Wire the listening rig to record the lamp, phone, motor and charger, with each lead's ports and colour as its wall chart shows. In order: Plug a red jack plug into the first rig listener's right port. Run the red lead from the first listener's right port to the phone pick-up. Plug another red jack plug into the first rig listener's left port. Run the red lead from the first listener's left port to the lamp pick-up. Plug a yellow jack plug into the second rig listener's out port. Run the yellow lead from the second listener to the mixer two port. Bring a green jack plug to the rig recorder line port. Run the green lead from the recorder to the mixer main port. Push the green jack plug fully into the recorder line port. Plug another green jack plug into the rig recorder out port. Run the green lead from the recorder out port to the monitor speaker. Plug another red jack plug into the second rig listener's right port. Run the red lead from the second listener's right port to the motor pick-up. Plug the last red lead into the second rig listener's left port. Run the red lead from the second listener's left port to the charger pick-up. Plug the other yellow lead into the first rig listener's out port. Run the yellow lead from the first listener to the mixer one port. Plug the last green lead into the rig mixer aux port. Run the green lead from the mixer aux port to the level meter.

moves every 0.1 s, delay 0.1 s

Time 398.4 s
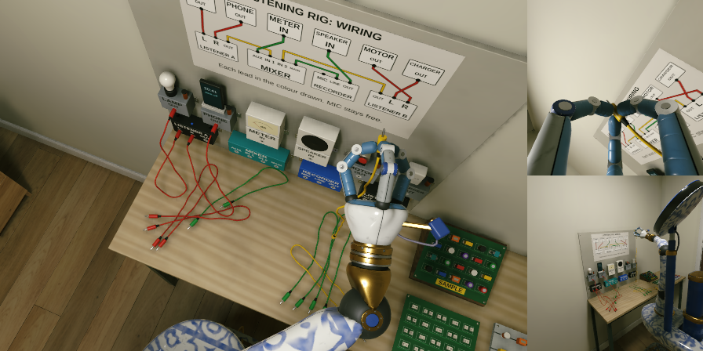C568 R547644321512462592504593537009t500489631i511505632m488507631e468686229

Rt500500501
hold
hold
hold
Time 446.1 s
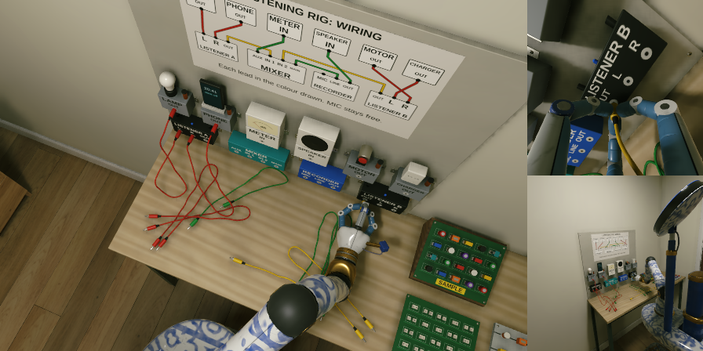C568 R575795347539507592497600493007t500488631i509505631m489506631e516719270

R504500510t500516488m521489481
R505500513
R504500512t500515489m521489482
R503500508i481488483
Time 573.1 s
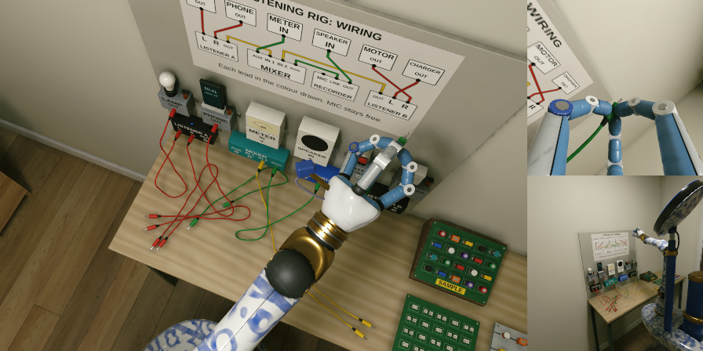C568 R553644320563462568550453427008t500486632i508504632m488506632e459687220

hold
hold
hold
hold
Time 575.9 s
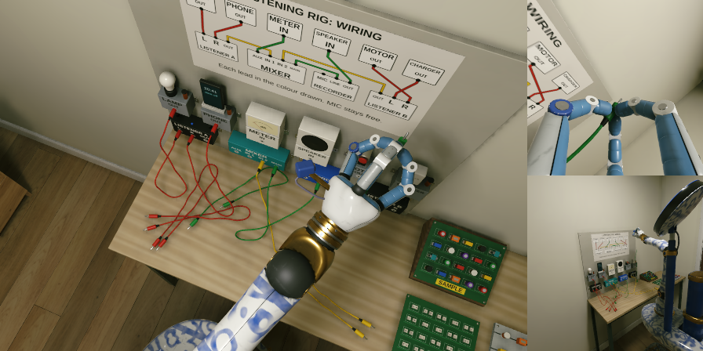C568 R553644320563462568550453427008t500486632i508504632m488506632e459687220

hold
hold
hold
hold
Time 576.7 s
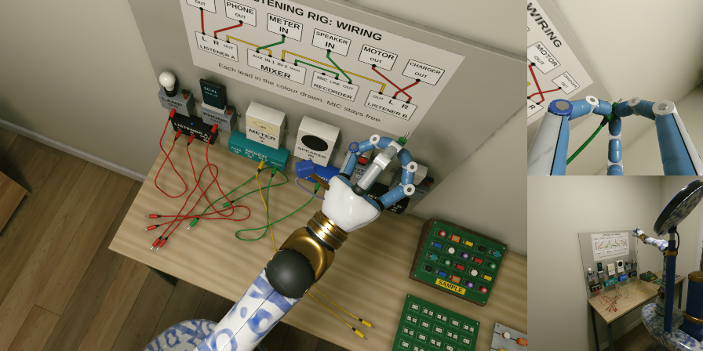C568 R553644320563462568550453427008t500486632i508504632m488506632e459687220

hold
hold
hold
hold
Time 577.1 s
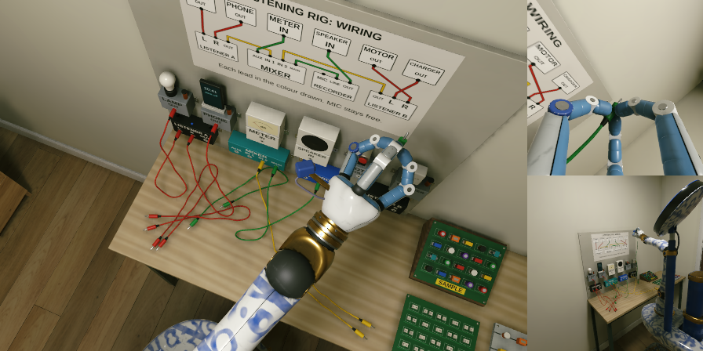C568 R553644320563462568550453427008t500486632i508504632m488506632e459687220

hold
hold
hold
hold
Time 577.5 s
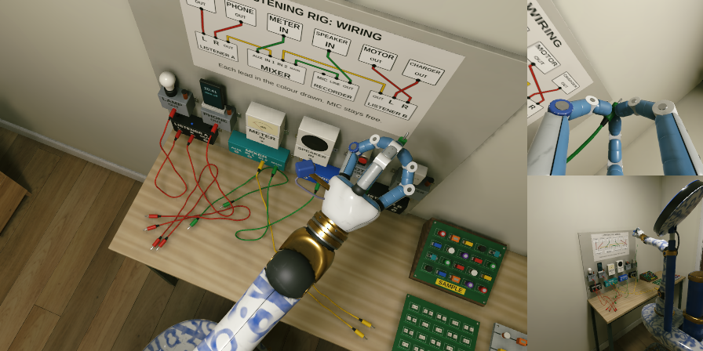C568 R553644320563462568550453427008t500486632i508504632m488506632e459687220

hold
hold
hold
hold
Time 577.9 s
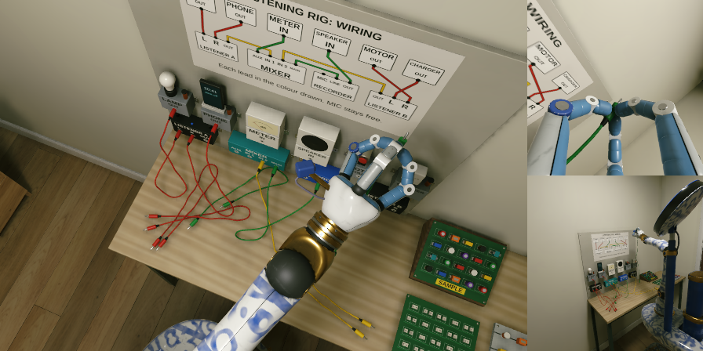C568 R553644320563462568550453427008t500486632i508504632m488506632e459687220

hold
hold
hold
hold
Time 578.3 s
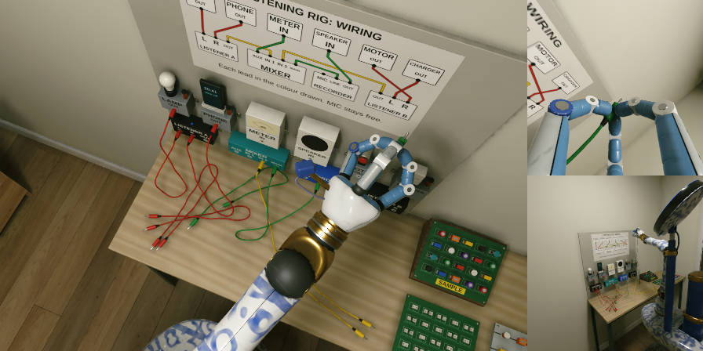C568 R553644320563462568550453427008t500486632i508504632m488506632e459687220

hold
hold
hold
hold
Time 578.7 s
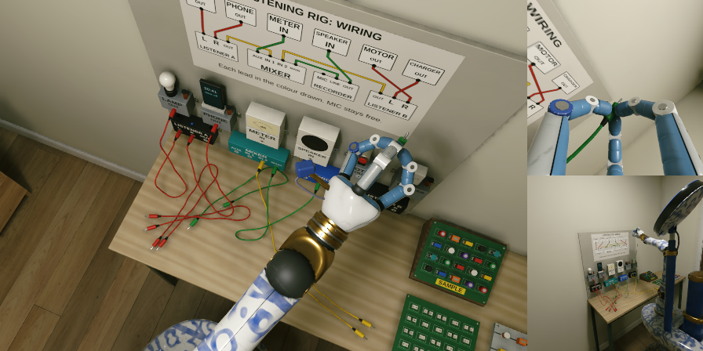C568 R553644320563462568550453427008t500486632i508504632m488506632e459687220

hold
Re507500494
Re512501490
R501499499e512501490
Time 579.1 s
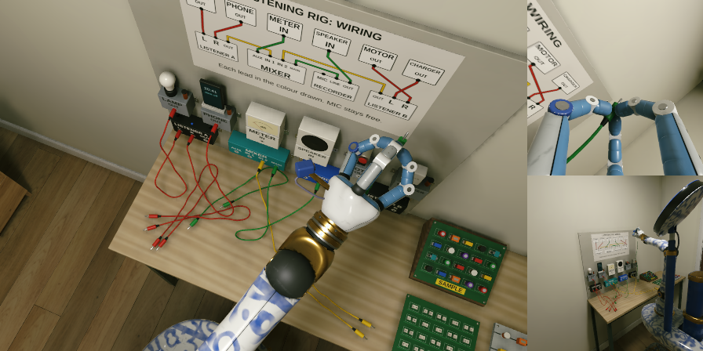C568 R553644320563462568550453427008t500486632i508504632m488506632e460687219

Re511501491
Re511501491
Re512501491
Re514502490
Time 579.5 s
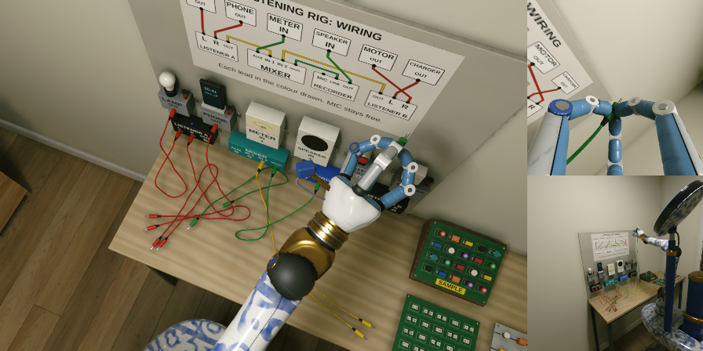C568 R553644320563463568550453427008t500486632i508504632m488506632e465687215

R500500499e515502490
Re516503490
Re518504490
R501499500501500501500e521504490
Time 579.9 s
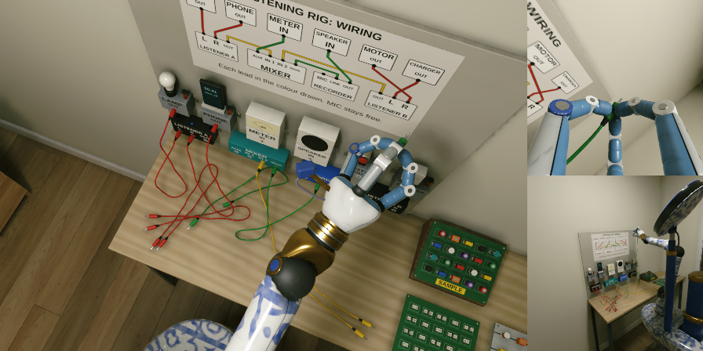C568 R553644320563463568550453427008t500486632i508504632m488506632e474689209

R501499499e524505490
R500500499500500500500e527508489
Re531510490
R501499500e535512492
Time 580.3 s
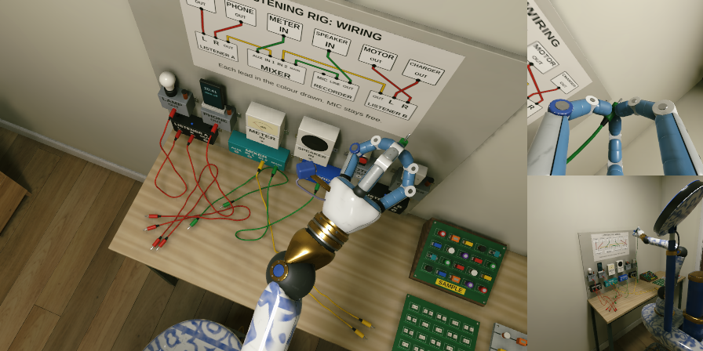C568 R553644320564462567550453427008t500486632i508504632m488506632e482691206

Re539515494
R499500499e541517496
R483500499500497500500e522511493
R461499499500493500500e502505488
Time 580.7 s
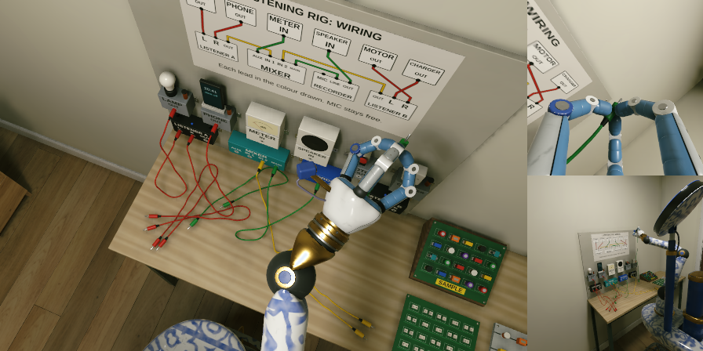C568 R552644320563463568551453427008t500486632i508504632m488506632e499697203

R447499498500491500500i499499500m509490491e496504486
R447500498500490500500t499510493i497498499m510489490
R449499499500489500500t499511492i496498497m511488488
R448499499501488499500i495497497m512488488e501504490
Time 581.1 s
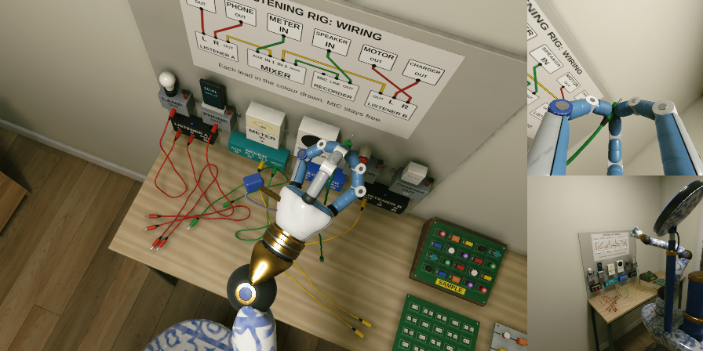C568 R530644320554463576560453435008t500486632i508504632m488506632e499699198

R447502499500487499500e505506492
R447506498500486500500t499511492e506506492
R447509498500486500500e507506494
R448512499500485500500e509506496
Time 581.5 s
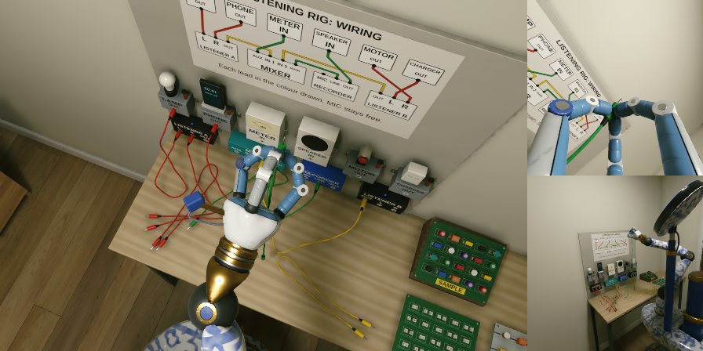C568 R506646319538462585571454447008t500486632i508504631m488506632e500701194

R448517500500484500500i497498498e511507498
R447522499500484500500e514508500
R447527499500483499500e516509503
R449531499500483499500e518509506
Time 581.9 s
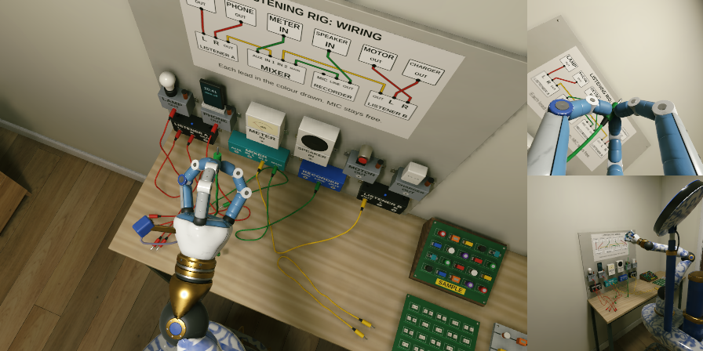C568 R482654319518462591581454465008t500486632i508504631m488506632e505704193

R473530499e515508504
R502525499499500500500e510508498
R520524497498504500500e508511491
R526526495496503500500e508515485
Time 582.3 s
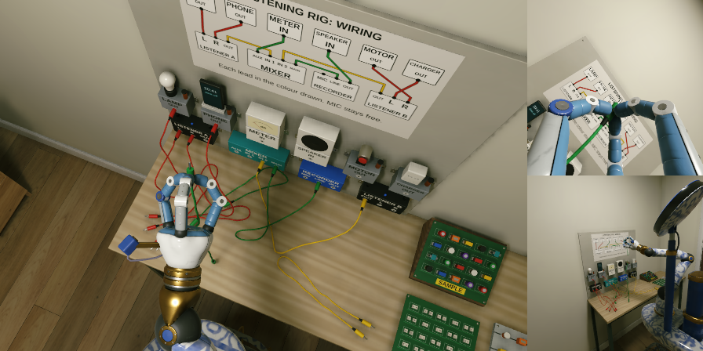C568 R475667318509462592584453472008t500486632i508504631m488506632e511708194

R531531493494503499500t499510493i499499500m510488489e507520478
R537536491492504499500t499511492i497498499m512488488e503522472
R540540490489505499500t499511492e495521468
R542542490487505498500t499511492
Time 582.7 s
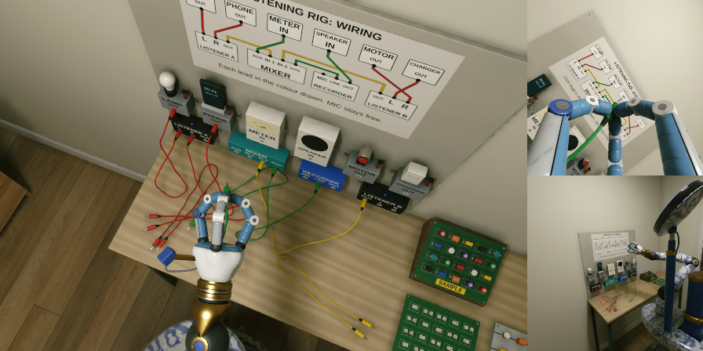C568 R489682314514471595582449473008t500486632i508504631m488506632e515717185

R542542491486506498500t499511492
R542541491486507498500
R542542491484507498500e458494476
R543543490483507498500e448483484
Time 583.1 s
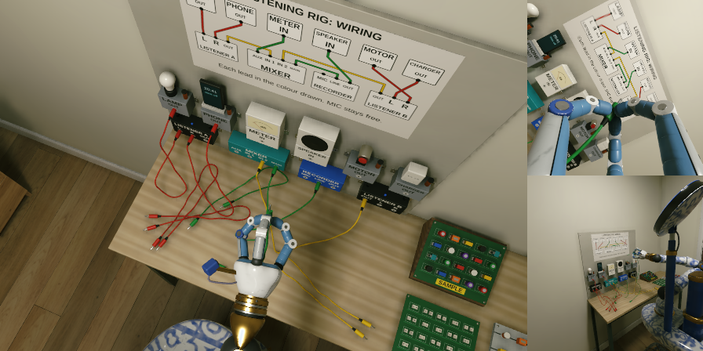C568 R508701310522490597578442477008t500486632i508504631m488506632e506723171

R541542492483508498500e442472496
R540544495483508498500e445465511
R538547502483508498500i498499499m512487487e465465523
R535549508482508498500e492470530
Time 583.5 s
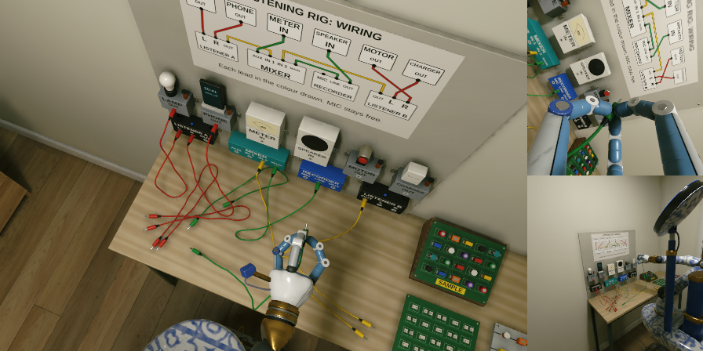C568 R527721306532512594573434484008t500486632i507504631m488506632e486714168

R529550517482508499500t499511492m511487488e515476535
R523551525483509498500e526478543
R517551533483509498500e526476555
R511549537484508498500e518473566
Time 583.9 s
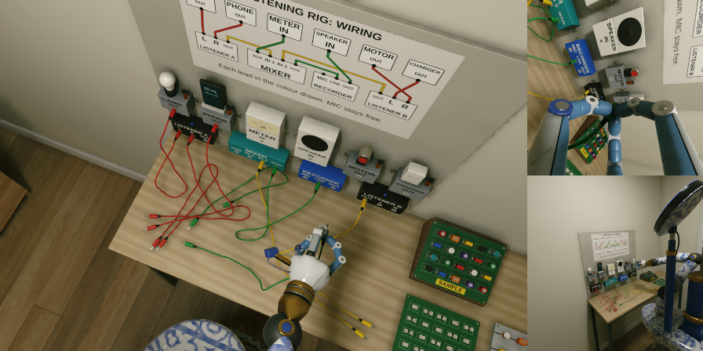C568 R539744314543534583570429493008t500486632i507504631m488506632e491704182

R508547538485507498500e512476571
R506544536487506498500e507481572
R506540533488506498500e506489568
R506537533490505498500e523504557
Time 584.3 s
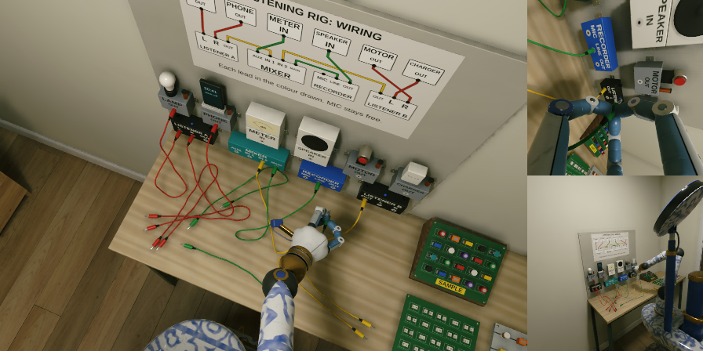C568 R544765329552549570568426502008t500486632i507504631m488506632e498695211

R506537532491505499500e535517549
R507539530491505499500e536524548
R506538530492504499500t499511492i499498500m511488488e533527546
R504533525494502499500
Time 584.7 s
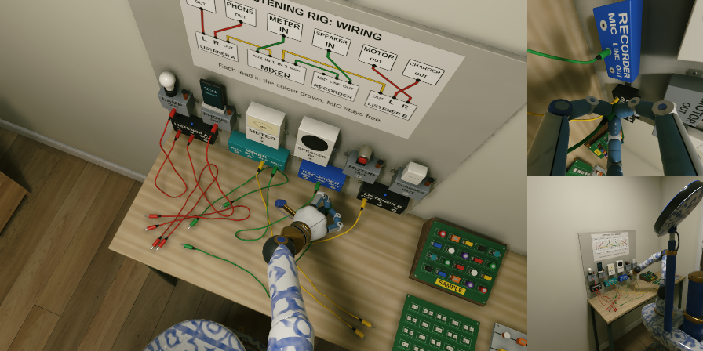C568 R548781342558557558566425507008t500486632i507504631m488506632e512701234

R503528520496501500500
R502521515498501500500
R501517512
R500510507499500500500t499509493i500499501m510490490
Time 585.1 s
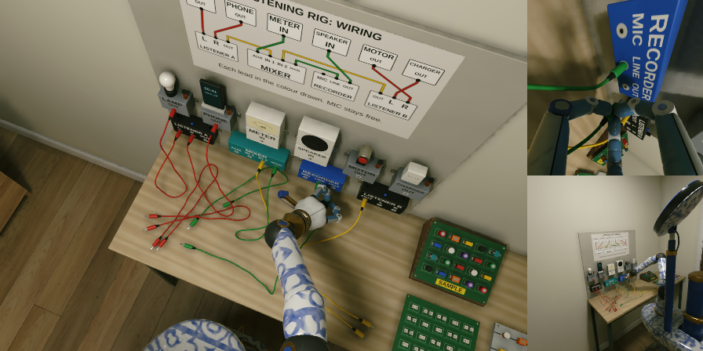C568 R551793349559560554566426510008t500486632i507504631m488506632e521710247

Rt499507495i501500501m508492492
Rt499508494m509491492
hold
hold
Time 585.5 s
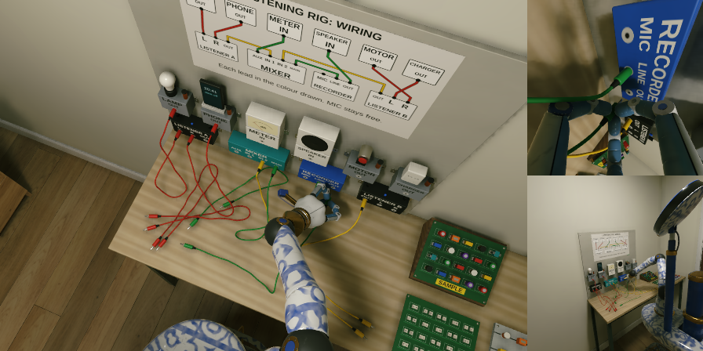C568 R550795350559560553566426511008t500486632i508504632m488506632e522712250

hold
R501499502503498499500
R502499504505495498500m508492492
R503499505505494498500
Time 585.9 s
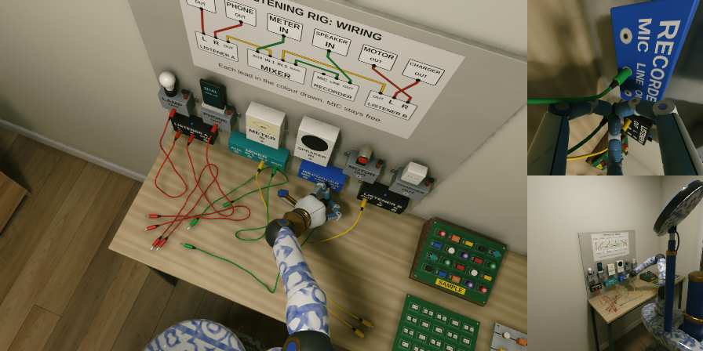C568 R551794351558558556565425510008t500486632i508504632m488506632e523713249

R502498505505494498500
Rm508492493
R500500500501499499500
Rt500507495
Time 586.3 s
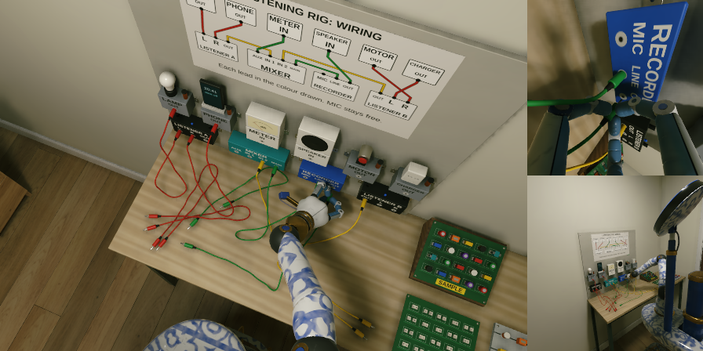C568 R551794353556554563563423510008t500486632i508504632m488506632e526715247

R500500500
hold
R501501502501502500500
R502502503503504499500
R502502503
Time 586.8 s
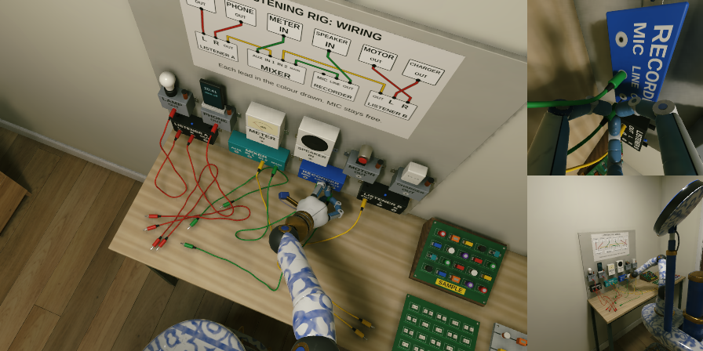C568 R551794353557553563563423509008t500486632i508504632m488506632e526716247

R501500503
R501499504
R501499503
Rt500507496i493496494m509496494
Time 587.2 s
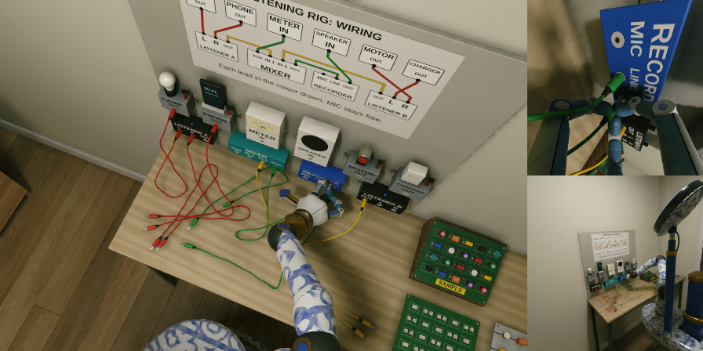C568 R552794355559551563562422506008t500486632i508504632m488506632e527717249

hold
hold
R500500501
Ri495498497
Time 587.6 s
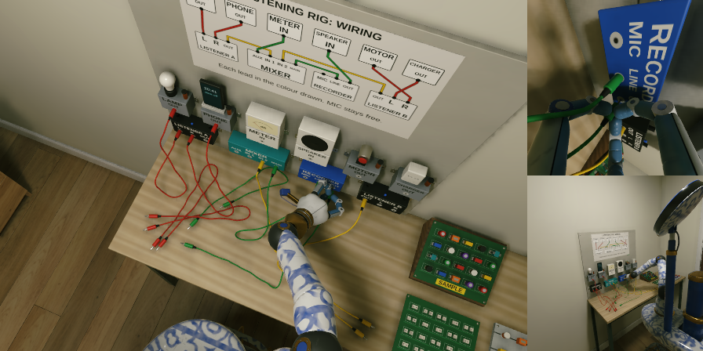C568 R552794355559551563562422506007t500487632i506503629m488507632e527717249

Rt500508495i494497497m510494493
R500499501504497498500i494497496m511493492
R500498500509494496500t500510494i493496495m513492491
R500499500511493496500i493496495
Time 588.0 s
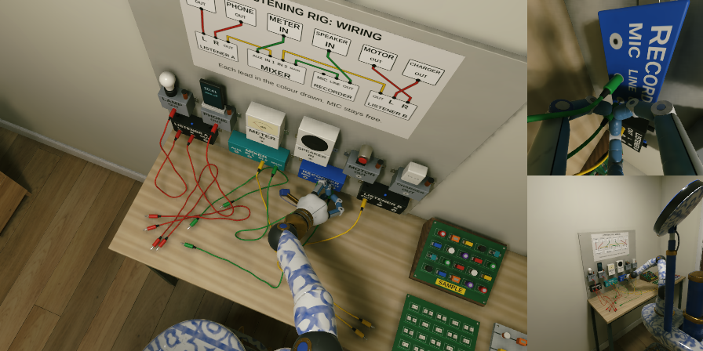C568 R552794355558549565561421505006t500487632i505503628m488507632e528718248

R500500500511494496500t500508494i495497497m511493492
R501500502507496497500t500509494i495497497m512492491
R501499503t500507496i498499500m509494494
R500498504t500508495i497498499m510494493
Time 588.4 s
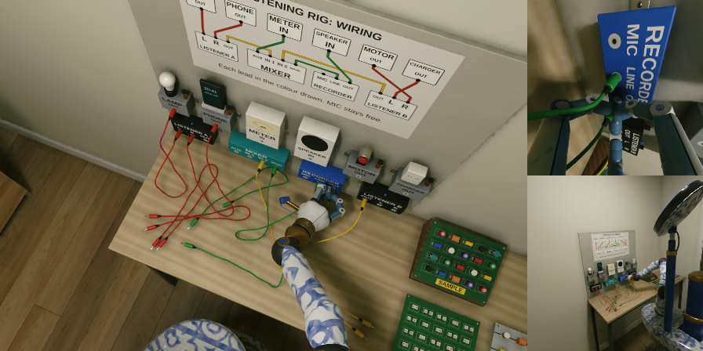C568 R552794355555537575557418499005t500486633i504502627m488507633e535725243

R500498504i496498498m511493491
R501501502t500509494
R502502501m511493492
R502501502t500508494i497498498m510493492
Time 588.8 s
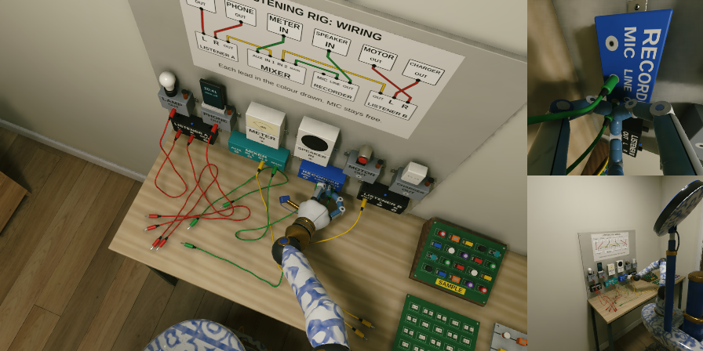C568 R552794356555536576556417499005t500486633i504502628m488508633e535726244

hold
R501499503
hold
Rt500509494i496498498m511492491
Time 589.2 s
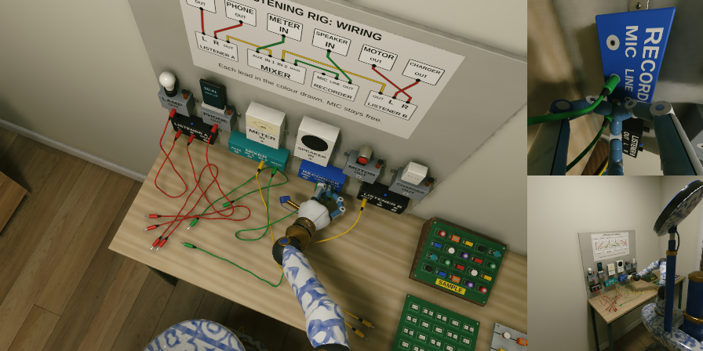C568 R552794356555536576556417499005t500486633i504502627m488508633e535726244

R501500502i495497498m512492491
R501500502501500500500t500507495i496498498m509494493
R501500501506499500500t500503499i499499500m503498498
R501499501511498500500t500499500i501500500m499500500
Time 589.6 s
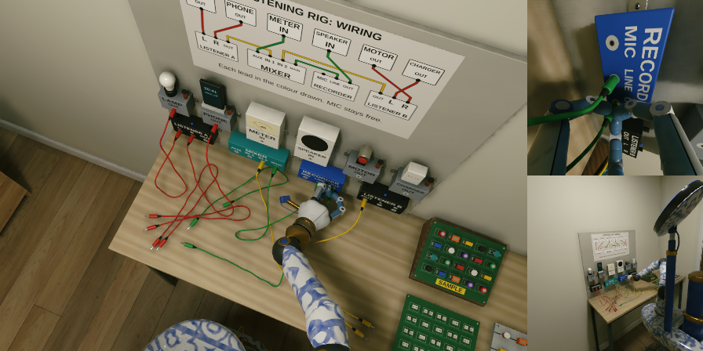C568 R552793356554535576556417498005t500486633i503502627m488507633e535726244

R501499500514496503500t500499500i501501500m499501500
R502500499515495506500t500498500i502502500m498501500
R502501498517496510500t500497499i503502500m497501500
R502501498518496514500t500496499i503502500m497502500e515537479
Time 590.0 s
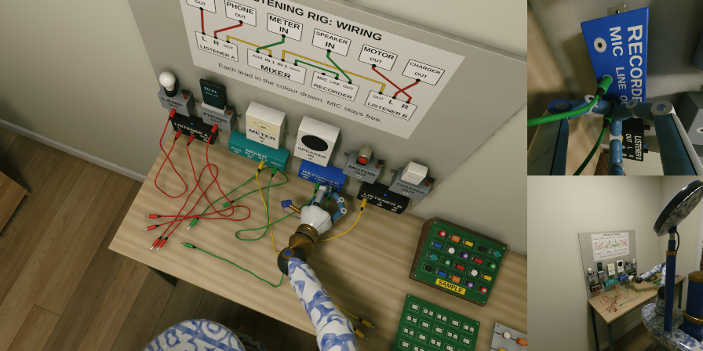C568 R552793357548522585562423484008t500484633i505503627m487508633e542737237

R502502497518496515500m498501500e510528482
R501503497517496515500t500499500i505503502e507523487
R500504498512496512500t500501501i506503504
R500504499507498507500i506503504m500499500e503512495
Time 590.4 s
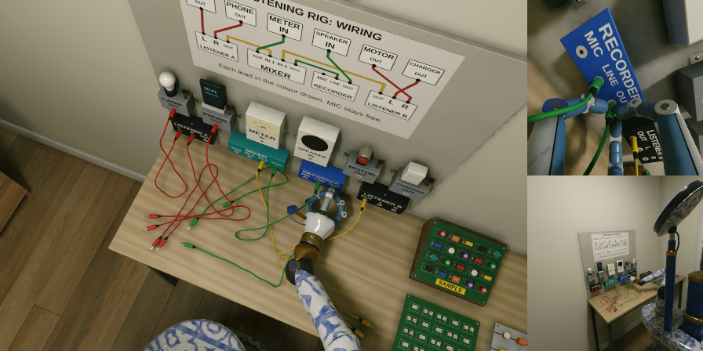C568 R552794356540509591579445471015t500481632i509505628m485510633e547750230

R500502499504499503500t500501500i505503503
hold
Ri502501501
hold
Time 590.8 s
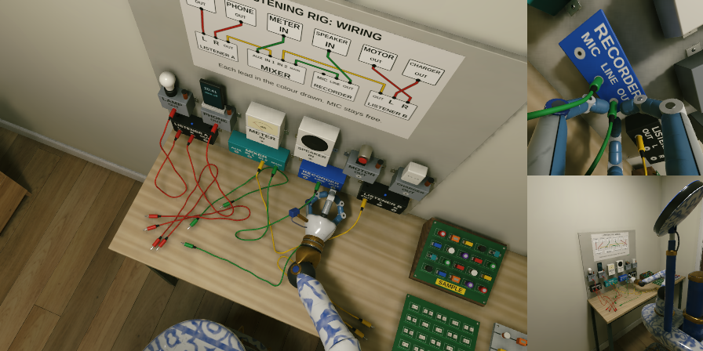C568 R553794356538506592581450470019t500482633i514508632m485509633e548754228

R500500501
R500501501e499495504
R500502501
R500501501
hold
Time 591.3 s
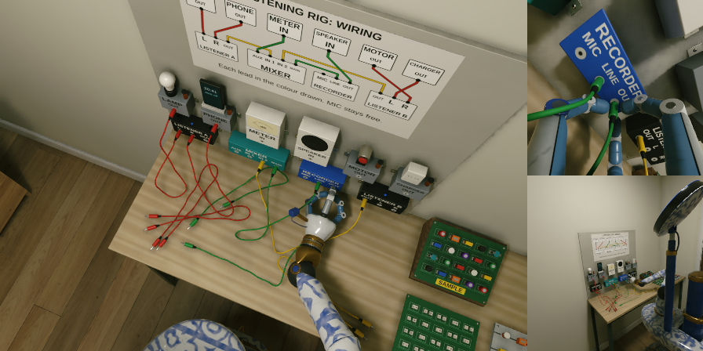C568 R552795356538506592581450470019t500482633i515508632m485509633e548753229

Rt500503500i498499501m503498500
Rt500505500i496498501m505497500
Rt500505500i496498500
Rt500505500i495497500m504498500
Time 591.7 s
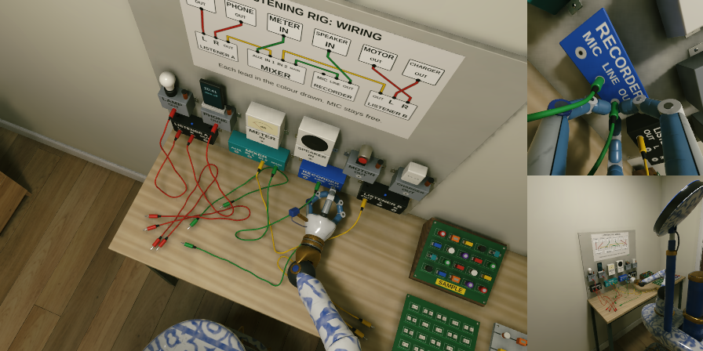C568 R553795356538506592581450470012t500486633i513507633m488507633e548753229

Rt500502498i496498497m504498497
Rt500506495i491495492m510494491
Rt500510492i486492487m516491486
Rt500511492i486492488m516491486
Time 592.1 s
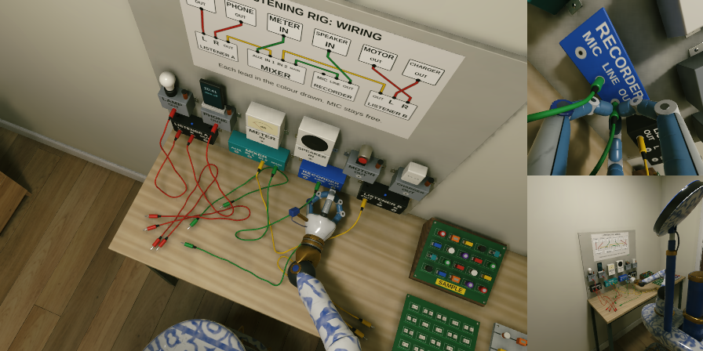C568 R553795356538506592581450470007t500488632i510505631m490506632e548753229

R500500500t500513491i483491485m517489485
R502500503t500514489i481490482m519488482e499495504
R503500507t500511492i484492487m515490487e498492510
R504500510t500512491i483491486m516490486e497491513
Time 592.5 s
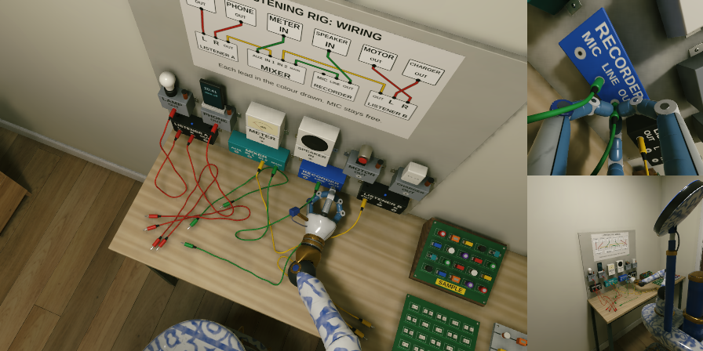C568 R553795357538506592581450470007t500488631i510505631m491506631e548752230

R505500512t500513490i481490484m518488483e497493514
Rt500515489i480489482m519487481e498496510
Rm520488481
R501500502
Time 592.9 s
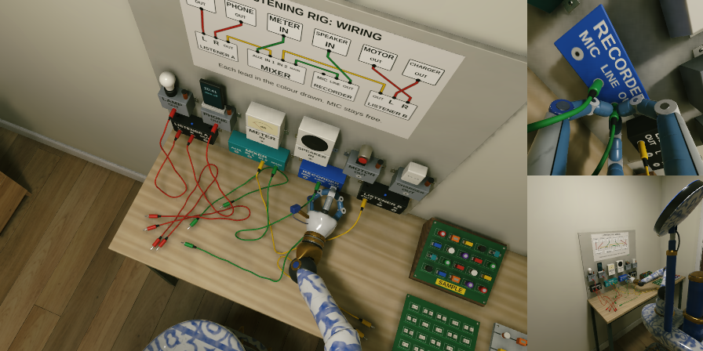C568 R554795358538506592581450470007t500488631i510505631m491506631e547749234

R500500499
R499500498
hold
Ri479489480
hold
Rt500512492i484491486m516490486
Rt500504497i494497496m506496496
Rt500499500i501500500m500500501
